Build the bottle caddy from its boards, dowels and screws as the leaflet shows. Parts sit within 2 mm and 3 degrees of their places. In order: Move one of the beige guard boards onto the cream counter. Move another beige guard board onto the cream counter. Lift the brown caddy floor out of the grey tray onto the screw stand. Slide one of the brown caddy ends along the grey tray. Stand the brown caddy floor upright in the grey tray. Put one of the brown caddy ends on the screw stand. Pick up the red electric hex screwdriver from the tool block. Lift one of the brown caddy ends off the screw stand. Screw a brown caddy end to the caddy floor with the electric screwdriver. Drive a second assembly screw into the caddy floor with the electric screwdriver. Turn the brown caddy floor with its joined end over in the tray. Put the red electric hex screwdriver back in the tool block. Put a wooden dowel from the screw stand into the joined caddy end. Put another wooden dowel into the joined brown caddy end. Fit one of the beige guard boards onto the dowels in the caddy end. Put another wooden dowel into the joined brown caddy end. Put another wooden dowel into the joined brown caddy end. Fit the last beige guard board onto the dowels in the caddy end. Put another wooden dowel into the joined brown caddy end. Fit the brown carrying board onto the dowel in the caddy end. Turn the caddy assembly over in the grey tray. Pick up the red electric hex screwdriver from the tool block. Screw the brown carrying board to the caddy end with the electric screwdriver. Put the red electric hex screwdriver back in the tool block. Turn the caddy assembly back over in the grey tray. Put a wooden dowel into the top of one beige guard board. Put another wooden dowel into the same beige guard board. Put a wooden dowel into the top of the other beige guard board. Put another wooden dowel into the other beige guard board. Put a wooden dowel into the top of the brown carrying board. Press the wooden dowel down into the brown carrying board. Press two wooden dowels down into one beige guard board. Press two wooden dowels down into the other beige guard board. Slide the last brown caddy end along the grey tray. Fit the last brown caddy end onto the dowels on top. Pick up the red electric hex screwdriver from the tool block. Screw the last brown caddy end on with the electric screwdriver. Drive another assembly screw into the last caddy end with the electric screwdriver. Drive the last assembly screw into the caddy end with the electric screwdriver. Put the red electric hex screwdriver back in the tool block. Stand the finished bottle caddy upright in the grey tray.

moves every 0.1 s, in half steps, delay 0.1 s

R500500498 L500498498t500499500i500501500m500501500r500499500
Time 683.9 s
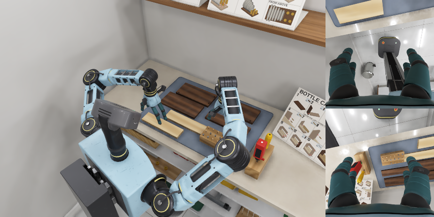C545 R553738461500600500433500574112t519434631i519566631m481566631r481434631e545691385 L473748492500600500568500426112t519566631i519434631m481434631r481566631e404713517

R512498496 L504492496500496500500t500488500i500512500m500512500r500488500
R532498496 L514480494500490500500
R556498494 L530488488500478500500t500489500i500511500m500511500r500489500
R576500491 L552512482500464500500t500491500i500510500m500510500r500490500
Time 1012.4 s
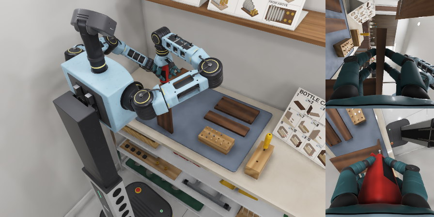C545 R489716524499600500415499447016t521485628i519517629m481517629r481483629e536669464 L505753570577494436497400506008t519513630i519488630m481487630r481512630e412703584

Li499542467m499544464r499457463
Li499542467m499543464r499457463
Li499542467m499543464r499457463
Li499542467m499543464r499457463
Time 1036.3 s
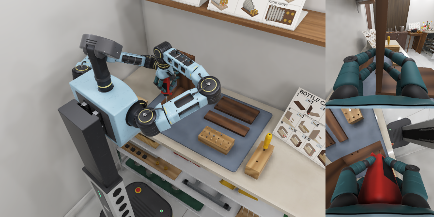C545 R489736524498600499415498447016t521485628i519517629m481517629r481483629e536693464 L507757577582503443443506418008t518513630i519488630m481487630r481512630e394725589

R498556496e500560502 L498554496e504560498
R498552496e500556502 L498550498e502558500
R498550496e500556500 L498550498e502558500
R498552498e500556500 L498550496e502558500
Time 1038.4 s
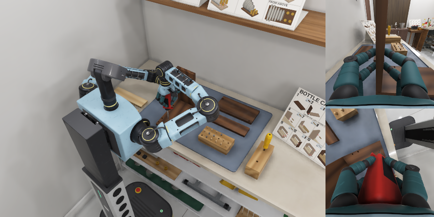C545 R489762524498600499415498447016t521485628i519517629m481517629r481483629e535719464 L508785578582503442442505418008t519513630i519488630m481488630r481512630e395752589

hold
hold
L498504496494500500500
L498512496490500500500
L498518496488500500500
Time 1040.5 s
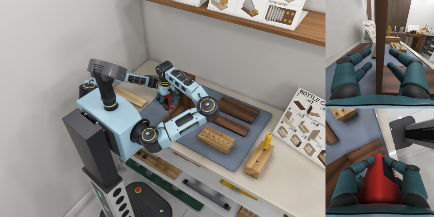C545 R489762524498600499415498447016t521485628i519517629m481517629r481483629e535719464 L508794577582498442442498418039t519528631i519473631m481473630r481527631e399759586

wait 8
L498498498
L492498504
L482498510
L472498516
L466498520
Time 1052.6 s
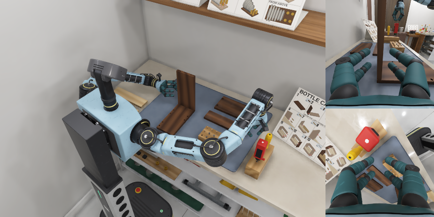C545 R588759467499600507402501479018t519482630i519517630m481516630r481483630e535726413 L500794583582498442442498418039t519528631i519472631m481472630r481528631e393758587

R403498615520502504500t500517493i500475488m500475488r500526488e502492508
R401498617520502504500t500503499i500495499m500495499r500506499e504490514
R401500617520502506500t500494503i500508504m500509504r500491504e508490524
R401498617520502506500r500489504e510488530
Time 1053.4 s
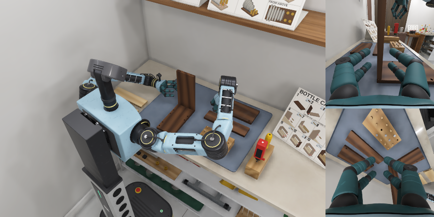C545 R556760507496596527401501483017t519483631i519516631m481517631r481484631e537723419 L500794583582498442442498418039t519528631i519472631m481472630r481528631e393758587

R437584570526502506500
R462618540524502506500
R482632516522504504500
R492630502520504504500
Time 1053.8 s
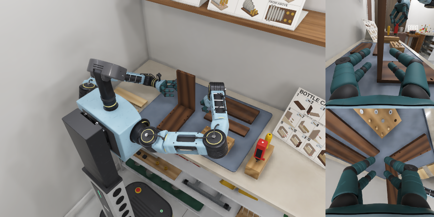C545 R546774519494592539401500484018t519483631i519517631m481517631r481483631e538725422 L499794583582498442442498418039t519528631i519472631m481472630r481528631e393758587

R496618496518502504500
R498600496514502502500
R498582496510502502500
R498564496e500510500
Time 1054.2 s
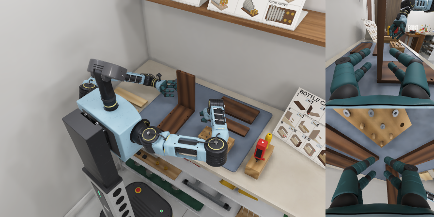C545 R545793519493588547401500486018t519483631i519517631m481517631r481483631e538733418 L500794583582498442442498418039t519528631i519472631m481472630r481528631e393758587

R500546496504500500500
R500526498
hold
hold
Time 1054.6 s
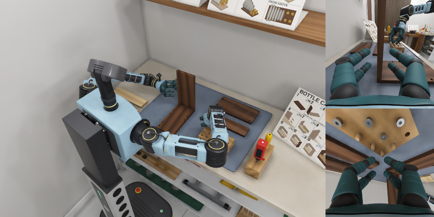C545 R545801519493587549401500486018t519483631i519517631m481517631r481483631e538735418 L500794583582498442442498418039t519528631i519472631m481472630r481528631e393758587

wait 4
R500500498
hold
hold
hold
R492494500500502500500
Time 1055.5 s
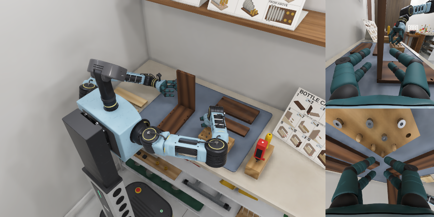C545 R546801519493587549401500486018t519483631i519517631m481517631r481483631e538735418 L500794583582498442442498418039t519528631i519472631m481472630r481528631e393758587

R488490500
R486496500
R488504500
R492508500
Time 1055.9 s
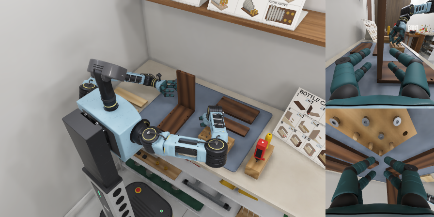C545 R544801519493587549401500487018t519483631i519517631m481517631r481483631e538735418 L500794583582498442442498418039t519528631i519472631m481472630r481528631e393758587

hold
hold
hold
hold
R498506498
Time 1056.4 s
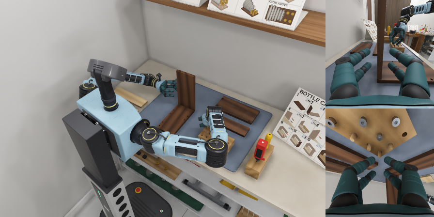C545 R544802519493587549401500487018t519483631i519517631m481517631r481483631e538735418 L500794583582498442442498418039t519528631i519472631m481472630r481528631e393758587

R498512498500502498500
R498518500
R498516500
R498510500
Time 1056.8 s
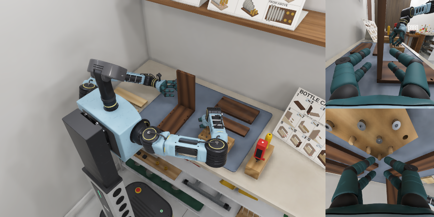C545 R544804519494587549401500488018t519483631i519517631m481517631r481483631e538735419 L500794583582498442442498418039t519528631i519472631m481472630r481528631e393758587

hold
R498502498
Rt500505500i500495500m500495500r500505500
hold
Rt500506500m500495500r500505500
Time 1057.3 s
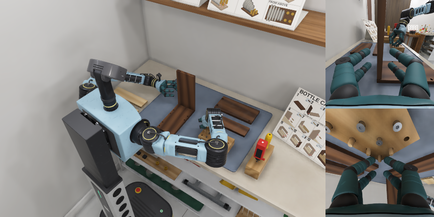C545 R544805519494587550401501488015t518485631i519515631m481515631r481485631e538736419 L499794583582498442442498418039t519528631i519472631m481472630r481528631e393758587

Rt500506500i500495500m500495500r500505500
Rt500506500i500495500m500495500r500505500
Rt500506500i500495500m500495500r500505500
Rt500501499i500500499m500495500r500505500
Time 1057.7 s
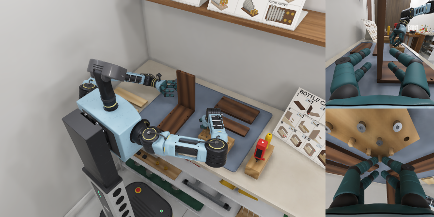C545 R544805519494587549401501488005t518490632i519512631m481509631r481491631e538736419 L500794583582498442442498418039t519528631i519472631m481472630r481528631e393758587

Rt500503499i500497499m500499500r500501500
Rt500506497i500492497m500495497r500505497
Rt500509496i500487495m500490495r500510495
Rt501510496i500485494m500488494r500512494
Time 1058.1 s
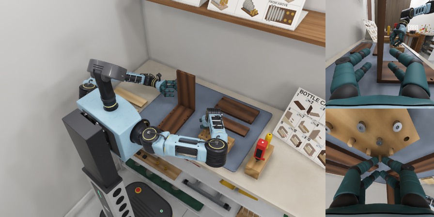C545 R544805519494587549401500488004t518492631i519511631m481507631r481493631e538736419 L500794583582498442442498418039t519528631i519472631m481472630r481528631e393758587

hold
R498500498
R498492498t500509496r500510495
R498480498
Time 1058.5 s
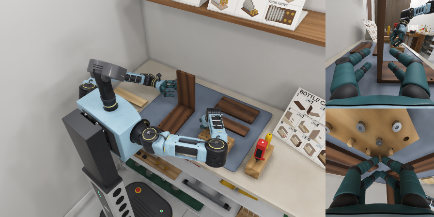C545 R544805519494587549401500488003t519492631i519511631m481506630r481494630e538736419 L500794583582498442442498418039t519528631i519472631m481472630r481528631e393758587

R498468500t500508497i500488495m500491496r500508496
R496464504500498500500t500505498i500492497m500495498r500504498
R482476518t500504498m500497498r500503498
R466490540500496500500
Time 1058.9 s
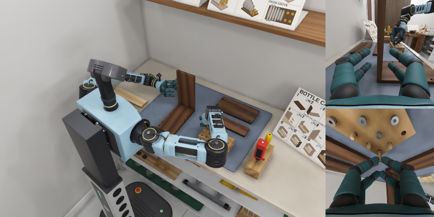C545 R543800520494587549401500487003t519492631i519511631m481506630r481494630e538735418 L500794583582498442442498418039t519528631i519472631m481472630r481528631e393758587

R448502562500494500500i500492497
R435508578500492500500e519484588
R423510591500490500500e517486604
R417510599500490500500t500506498i500491496m500495498r500505498e511488614
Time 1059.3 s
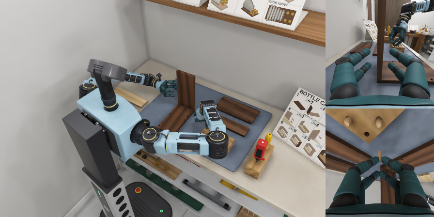C545 R535801530492587549401500484003t519492631i519511631m481506630r481493630e541734427 L500794583582498442442498418039t519528631i519472631m481472630r481528631e393758587

R417510597500490500500i500490496m500493498r500506498
R425510589502490500500t500507497i501488495m500492497r500508497
R437514570502492500500t500508497i501487495m500491496r500509496
R452522554t500509496i501486494m500490495r500510495
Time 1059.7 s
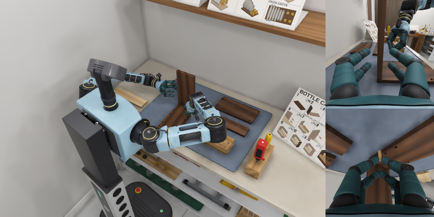C545 R521803547489587548403500478003t519492631i519511631m481506630r481494630e542732446 L500794584582498442442498418039t519528631i519472631m481472630r481528631e393758587

R470526532i501485494r500511495
R486528514502498500500i501485493
R496520502i501485493m500490495
R498510498t500506498i501490496m500494497r500506497
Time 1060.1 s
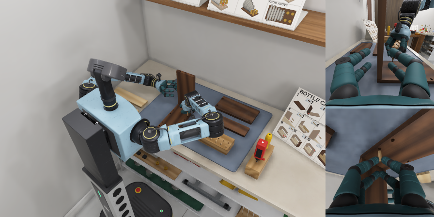C545 R517807553488587548403500476002t519492631i519511631m481506630r481494630e540734455 L499794584582498442442498418039t519528631i519472631m481472630r481528631e393758587

Rt500504499i501493498m500497499r500503499
Ri501493497
Ri501493497
Ri501492497m500496498
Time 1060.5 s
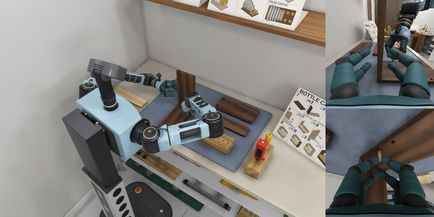C545 R516808552488587548403500476004t519491632i519511631m481506630r481493630e540735455 L499794583582498442442498418039t519528631i519472631m481472630r481528631e393758587

R500500496500500502500
R504502496502500508500
R504504496504500510500
R504508496
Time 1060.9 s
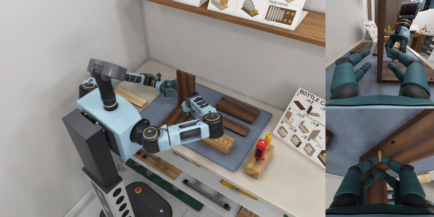C545 R517808552486586548403498476003t519491632i519511631m481506630r481493630e541736455 L499794584582498442442498418039t519528631i519472631m481472630r481528631e393758587

R500510496502500504500i501492497
Ri501492497e500498504
Rt500506498i501491497m500495498r500505498
Rt500507497i501490496m500494497r500507497
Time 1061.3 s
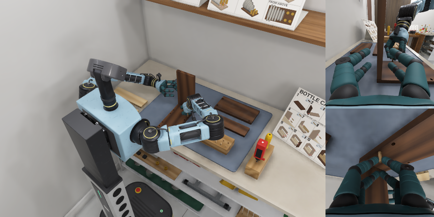C545 R517809552484585550403496476003t519491632i519511631m481506630r481493630e541737454 L499794583582498442442498418039t519528631i519472631m481472630r481528631e393758587

Ri501488495m500492497r500508497
Rt500508496i501487494m500491496r500509496
R498498498t500509496i501486493m500490495r500510495
Ri501486493
Ri502486494
Ri502486494
Rt500507497i501488495m500492496r500508496
Rt500503499i501495498m500496498r500503498
Rt500499500i500501500m500501500r500499500
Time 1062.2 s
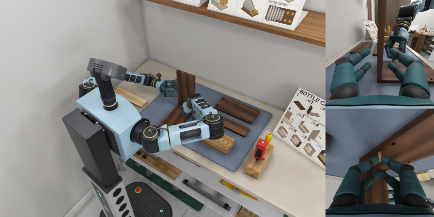C545 R517809552484585549403496476003t518492631i519511631m481506630r481494630e541736454 L500794583582498442442498418039t519528631i519472631m481472630r481528631e394758587

Rt500497500i500503500m500503500r500497500
Rt500495500i500505500m500505500r500496500
Rt500493499i500506499m500507500r500493500
Rt500495500i500503500
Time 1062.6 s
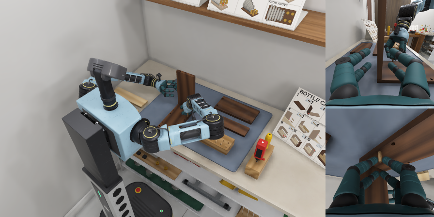C545 R517809552484585549403496476009t518489631i519513631m481509630r481491630e541736454 L499794583582498442442498418039t519528631i519472631m481472630r481528631e394758587

R500500498t500498500i500501500m500505501r500495501
Ri500499500
Ri500499500
hold
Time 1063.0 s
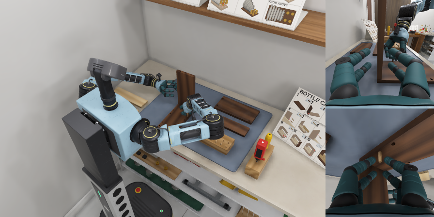C545 R517809552484585549403496476016t518484631i519516631m481515631r481485631e541736454 L499794583582498442442498418039t519528631i519472631m481472630r481528631e394758587

R498494498
R498490498
R498484498
R498480498
R496482500498494496500
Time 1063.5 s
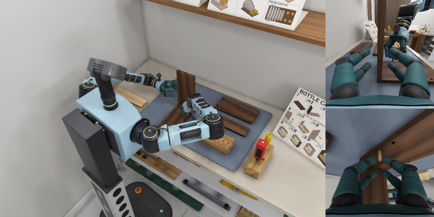C545 R517808552484585549403496476015t518484631i519516631m481515631r481485631e541736454 L499794583582498442442498418039t519528631i519472631m481472630r481528631e394758587

R492488500498486492500
R492494500498486490500
hold
hold
